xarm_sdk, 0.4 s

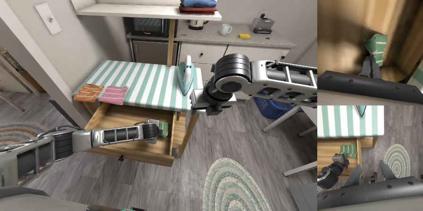R 407 -102 1018, 30 0 -95, 18 -98 5, 54. L 443 78 755, 49 -3 -87, 87 -5 49, 4. Base. Head 9 49. Camera 117 12 1355, 65 10 -75, 15 -99 0
right.set_servo_cartesian([407.4, -102.1, 1017.6, 176.8, -17.4, 11.4])
right.set_gripper_position(420)
left.set_servo_cartesian([443.3, 77.7, 755.2, 150.5, -0.1, 86.5])
left.set_gripper_position(33)
base.move(0.0, 0.0, 0.0)
head.move(8.6, 48.7)

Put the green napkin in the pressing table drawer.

left.set_servo_cartesian([438.2, 76.9, 751.3, 152.9, -0.1, 86.5])
left.set_gripper_position(0)
